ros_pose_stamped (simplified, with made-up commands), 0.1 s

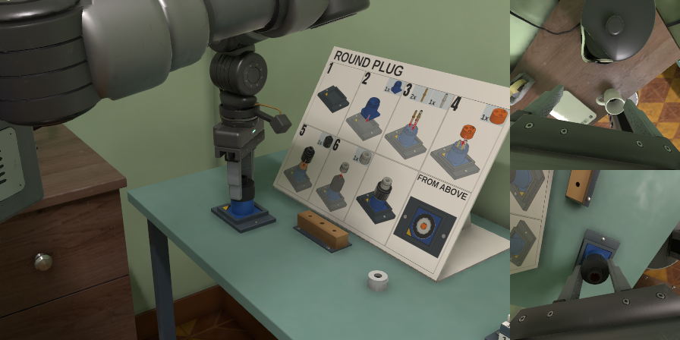R 545 -218 60, 0 0 -100, -100 -4 0, 44. L 436 412 277, 0 0 -100, 0 -100 0, 110. Base. Camera -327 -656 502, 83 39 -39, 42 -91 -2
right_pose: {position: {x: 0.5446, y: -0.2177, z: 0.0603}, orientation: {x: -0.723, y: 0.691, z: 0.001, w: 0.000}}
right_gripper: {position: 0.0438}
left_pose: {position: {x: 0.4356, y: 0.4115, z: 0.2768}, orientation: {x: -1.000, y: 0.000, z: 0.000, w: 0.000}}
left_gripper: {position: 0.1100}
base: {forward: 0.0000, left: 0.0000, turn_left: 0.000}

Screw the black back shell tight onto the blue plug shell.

right_pose: {position: {x: 0.5446, y: -0.2176, z: 0.0604}, orientation: {x: -0.508, y: 0.861, z: 0.001, w: 0.000}}
right_gripper: {position: 0.0343}
left_pose: {position: {x: 0.4354, y: 0.4114, z: 0.2766}, orientation: {x: -1.000, y: 0.000, z: 0.000, w: 0.000}}
base: {forward: -0.0001, left: 0.0000, turn_left: 0.000}
